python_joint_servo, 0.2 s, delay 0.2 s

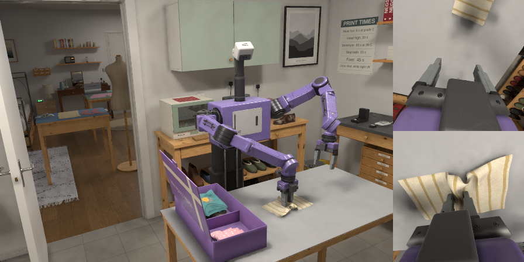R joints 91 12 61 85 -66 -73 89, 480 -9 14, 0 0 -100, 5 -100 0, 26. L joints 139 48 28 113 -43 -62 -26, 469 239 162, 3 -17 -98, -99 -17 0, 80. Torso joints 811. Base. Camera 1524 -966 786, -87 40 -27, 43 90 -5
right.servo_j([1.591, 0.211, 1.071, 1.484, -1.148, -1.269, 1.553])
right.gripper.move(0.026)
left.servo_j([2.419, 0.844, 0.488, 1.979, -0.754, -1.078, -0.456])
left.gripper.move(0.080)
torso.move(0.811)
base.move(0.000, 0.000, 0.000)

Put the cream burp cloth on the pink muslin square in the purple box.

right.servo_j([1.587, 0.209, 1.069, 1.477, -1.150, -1.265, 1.548])
right.gripper.move(0.020)
left.servo_j([2.417, 0.844, 0.490, 1.975, -0.752, -1.078, -0.459])
